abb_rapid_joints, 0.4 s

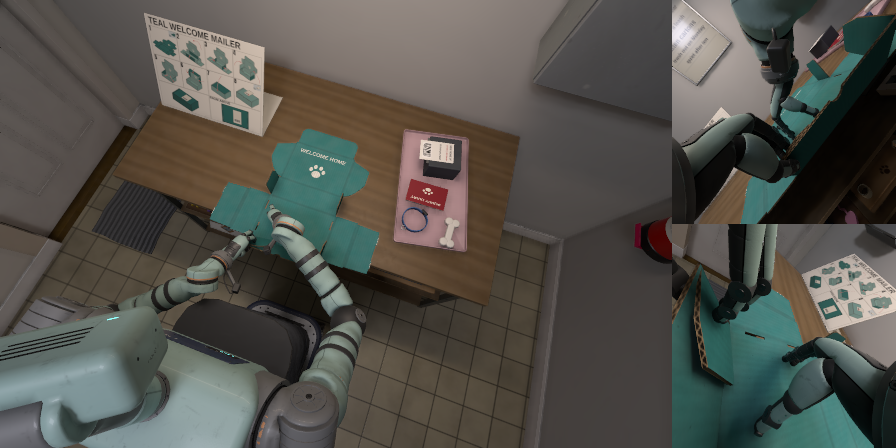R joints 38 13 -47 89 49 -73 28, 455 50 812, 2 1 -100, 64 77 2, 80, tips 8 -8 104, 17 83 106, 2 88 104. L joints -2 23 -43 130 -5 -75 63, 359 95 851, 37 -3 -93, -91 17 -37, 7, tips 13 -29 104, 18 -49 105, 4 -50 105. Torso joints 282. Base. Camera 201 -231 1797, 31 10 -95, 33 -94 1
T_ROB_R: MoveAbsJ [38.4,13.2,-46.5,89.0,48.5,-73.1,27.8], vmax, fine, tool0;
T_ROB_R: g_MoveTo 80.5;
T_ROB_R: Set_thumb [7.8,-7.6,103.7];
T_ROB_R: Set_index [17.1,82.9,106.2];
T_ROB_R: Set_middle [1.9,88.1,104.0];
T_ROB_L: MoveAbsJ [-2.0,22.7,-42.6,130.1,-5.5,-75.2,62.6], vmax, fine, tool0;
T_ROB_L: g_MoveTo 7.4;
T_ROB_L: Set_thumb [13.2,-29.0,104.0];
T_ROB_L: Set_index [17.8,-48.5,104.8];
T_ROB_L: Set_middle [3.7,-49.6,104.6];
Set_torso [281.6];
Set_base [0.0,0.0,0.0];

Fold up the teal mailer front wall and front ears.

T_ROB_R: MoveAbsJ [38.2,12.9,-47.0,87.5,48.6,-72.5,27.4], vmax, fine, tool0;
T_ROB_R: g_MoveTo 65.5;
T_ROB_R: Set_thumb [12.8,0.3,105.6];
T_ROB_R: Set_index [17.2,80.1,106.1];
T_ROB_R: Set_middle [3.9,83.2,105.2];
T_ROB_L: MoveAbsJ [-1.7,22.6,-42.1,130.6,-4.6,-75.9,62.2], vmax, fine, tool0;
T_ROB_L: g_MoveTo 8.0;
T_ROB_L: Set_thumb [13.2,-27.9,104.0];
T_ROB_L: Set_index [17.8,-49.7,104.9];
T_ROB_L: Set_middle [3.7,-50.6,104.6];
